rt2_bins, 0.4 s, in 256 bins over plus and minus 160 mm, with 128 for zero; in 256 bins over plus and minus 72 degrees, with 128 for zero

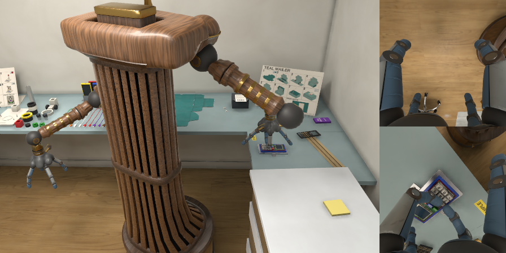R 439 -454 804, 0 0 -100, 87 49 0, 10, tips 0 -15 163, 138 0 164, 0 14 163, -135 0 167. L -334 622 662, 0 0 -100, 96 -27 0, 195, tips 0 110 179, 110 0 179, 0 -110 179, -110 0 179. Base. Camera -1053 -930 1866, 70 48 -52, 54 -84 -4

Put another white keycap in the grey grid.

0 136 140 140 128 128 128 224 128 124 128 134 128 123 128 132 128 120 128 121 128 128 128 128 128 128 0 128 128 128 128 128 128 128 128 128 128 128 128 128 128 128
